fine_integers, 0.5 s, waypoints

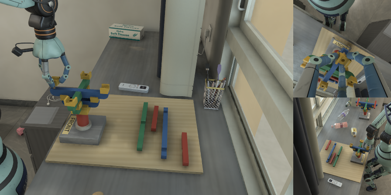R 183 126 1031, 0 -2 -100, 35 94 -2, 27, tips 0 -20 147, 19 11 147, -19 11 147. Base. Camera 253 -696 1466, 25 80 -54, 96 -28 3
18284,12553,103142,5544,30866,-359,2676,0,-2010,14703,1907,1096,14745,-1916,1092,14736,0,0,0

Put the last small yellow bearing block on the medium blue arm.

17571,12967,102542,5317,30951,-207,1241,0,-1820,14642,1315,935,14563,-1339,926,14553,-11,36,-3
